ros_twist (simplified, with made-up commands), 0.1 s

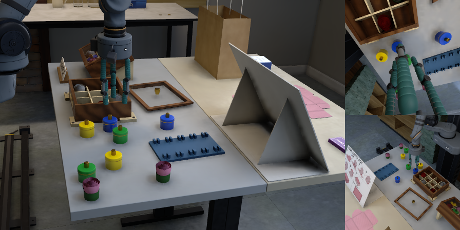R 441 20 913, 0 1 -100, 89 46 0, 51. Base. Camera 231 -1197 1435, 28 86 -42, 96 -29 5

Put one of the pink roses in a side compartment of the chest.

twist: {linear: {x: 0.047, y: -0.228, z: -0.025}, angular: {x: -0.01, y: 0.02, z: -0.14}}
gripper: {position: 0.051}
cmd_vel: {linear: {x: 0.000, y: 0.000}, angular: {z: 0.00}}
